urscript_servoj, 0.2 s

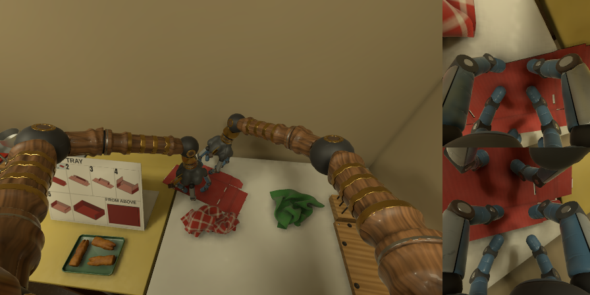R joints 8 72 -101 52 109 -58 17, 772 116 54, -11 44 -89, 95 30 3, 62, tips 0 -41 179, 41 0 179, 0 40 179, -43 -4 179. L joints 38 79 -117 95 76 -66 -19, 645 176 22, -3 1 -100, -15 99 2, 57, tips 0 38 179, 38 0 179, 3 -38 179, -38 2 179. Torso joints 481. Base. Camera 116 6 866, 69 5 -72, 8 -100 0
servoj([0.1437, 1.2559, -1.7635, 0.9019, 1.9012, -1.0145, 0.2885]) # right
rq_move(174) # right
set_thumb([0.000, -0.041, 0.179]) # right
set_index([0.041, 0.000, 0.179]) # right
set_middle([0.000, 0.040, 0.179]) # right
set_ring([-0.043, -0.004, 0.179]) # right
servoj([0.6668, 1.3785, -2.0478, 1.6583, 1.3278, -1.1466, -0.3267]) # left
rq_move(181) # left
set_thumb([0.000, 0.038, 0.179]) # left
set_index([0.038, 0.000, 0.179]) # left
set_middle([0.003, -0.038, 0.179]) # left
set_ring([-0.038, 0.002, 0.179]) # left
set_torso([0.481])
set_base([0.000, 0.000, 0.0000])

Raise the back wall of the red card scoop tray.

servoj([0.1527, 1.2359, -1.7314, 0.8992, 1.9404, -1.0364, 0.2702]) # right
set_middle([0.000, 0.041, 0.179]) # right
set_ring([-0.017, -0.023, 0.168]) # right
servoj([0.6381, 1.3594, -2.0586, 1.6082, 1.3419, -1.1580, -0.3382]) # left
rq_move(156) # left
set_index([0.038, 0.000, 0.178]) # left
set_middle([-0.014, -0.057, 0.184]) # left
set_ring([-0.049, -0.006, 0.183]) # left
set_torso([0.479])
set_base([0.000, 0.000, 0.0006])
